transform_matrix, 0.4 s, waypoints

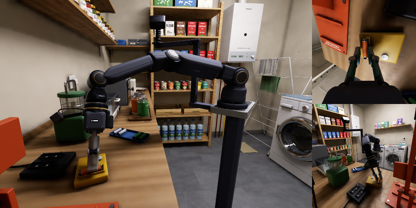R 718 -184 45, 30 28 -91, -44 -81 -39, 20. Camera 867 158 288, -74 -62 -24, -64 77 0
matrix: 0.846 -0.438 0.303 0.718 -0.518 -0.809 0.276 -0.184 0.124 -0.391 -0.912 0.045; gripper: 0.020

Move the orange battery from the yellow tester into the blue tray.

matrix: 0.871 -0.484 0.086 0.719 -0.482 -0.875 -0.040 -0.177 0.095 -0.007 -0.995 0.041
